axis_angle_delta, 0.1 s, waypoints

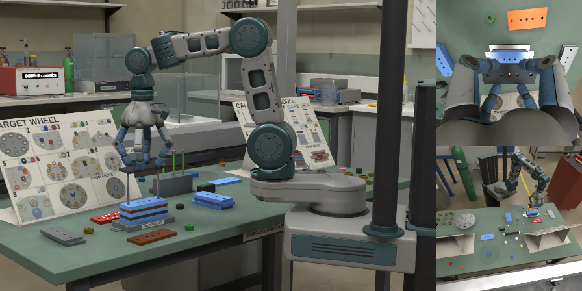R 559 67 1031, 0 0 -100, 97 25 0, 59, tips 0 -39 157, 39 0 157, 0 39 157, -39 0 157. Base. Camera -112 1550 1342, 30 -94 -16, -95 -30 1

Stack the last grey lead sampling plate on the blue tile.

position: 0.0 0.0 -0.8; rotation: 0.02 0.29 -0.96 0.3; gripper: 4.5; thumb: 0.0 2.0 -0.8; index: -3.3 0.0 -1.5; middle: 0.0 -3.3 -1.5; ring: 3.3 0.0 -1.5
base: 0.0 0.0 0.0
